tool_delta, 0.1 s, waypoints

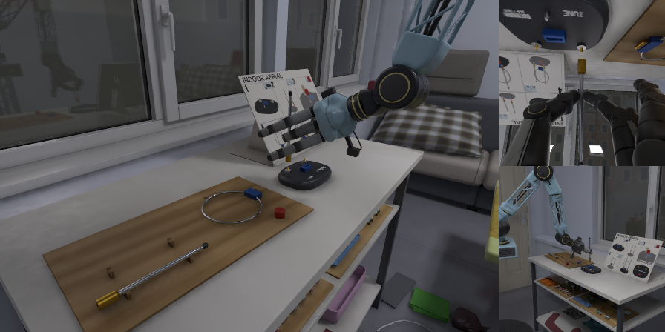R 112 217 738, -66 50 56, -64 0 -76, 3, tips 0 -15 176, 30 99 174, 0 11 178, -30 98 174. Camera 352, 0 38 92, 100 0 0

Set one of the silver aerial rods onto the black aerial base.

R510497505499499502497t500504499i500501499m500493498r500501500
